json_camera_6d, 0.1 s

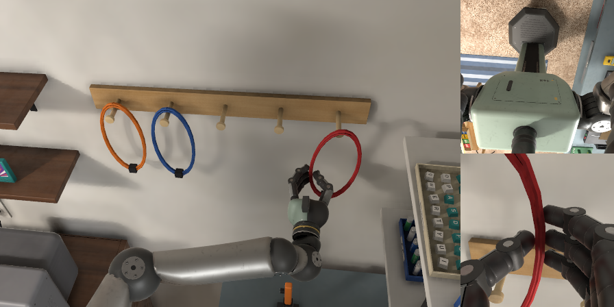R 197 56 1130, 19 -75 64, -96 0 28, 7, tips 0 -11 145, 23 13 147, 0 13 146, -23 11 146. L -528 109 725, 5 67 74, 99 7 -13, 126, tips 0 76 145, 23 -74 147, 0 -74 147, -23 -74 147. Camera 2263, -5 -67 -74
{"right": {"position": [0.197, 0.056, 1.130], "rotation": [0.215, 0.667, 0.714, -0.959, 0.005, 0.284], "gripper": 0.007, "thumb": [0.000, -0.011, 0.145], "index": [0.023, 0.013, 0.147], "middle": [0.000, 0.013, 0.146], "ring": [-0.023, 0.011, 0.146]}, "left": {"position": [-0.528, 0.109, 0.725], "rotation": [0.136, -0.737, 0.662, 0.990, 0.069, -0.126], "gripper": 0.126, "thumb": [0.000, 0.076, 0.145], "index": [0.023, -0.074, 0.147], "middle": [0.000, -0.074, 0.147], "ring": [-0.023, -0.074, 0.147]}}

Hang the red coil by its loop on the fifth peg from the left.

{"right": {"position": [0.198, 0.052, 1.133], "rotation": [0.233, 0.668, 0.707, -0.955, 0.018, 0.298], "gripper": 0.000, "thumb": [0.000, 0.004, 0.138], "index": [0.023, 0.002, 0.143], "middle": [0.000, 0.007, 0.144], "ring": [-0.023, 0.004, 0.143]}, "left": {"position": [-0.529, 0.108, 0.725], "rotation": [0.136, -0.738, 0.661, 0.990, 0.068, -0.127], "gripper": 0.126, "thumb": [0.000, 0.076, 0.145], "index": [0.023, -0.074, 0.147], "middle": [0.000, -0.074, 0.147], "ring": [-0.023, -0.074, 0.147]}}
